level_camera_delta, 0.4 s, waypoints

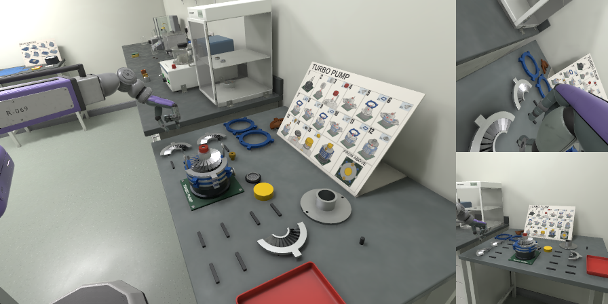R -258 412 852, 14 94 -31, 93 -1 38, 12, tips 15 26 122, 15 69 123, 6 36 87, -9 31 78, -18 32 70. Base. Camera 516, -6 54 84, 99 11 0

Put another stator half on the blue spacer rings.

R472554536500500501499t500500500i500500500m500500500r500500498l500500501 B500500500
